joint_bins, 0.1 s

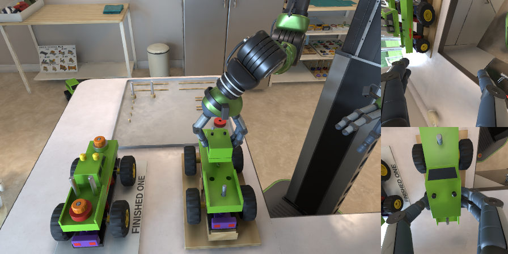R joints -24 21 93 -34 -90 -128, 595 -60 1117, 1 0 -100, -82 58 0, 50, tips 0 -33 145, 12 34 147, -12 34 146. L joints -21 -40 145 0 -100 1, 298 142 1100, 65 -24 -72, -68 25 -69, 126, tips 0 75 145, 12 -74 147, -12 -74 147. Torso joints 831. Base. Camera 965 287 1567, -49 -61 -63, -78 63 0

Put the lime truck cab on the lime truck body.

128 128 127 128 129 129 72 128 128 128 128 128 128 128 128 128 128 128 128 128 128 128 255 128 128 128 128 128 128 128 128 128 128 128 128 128
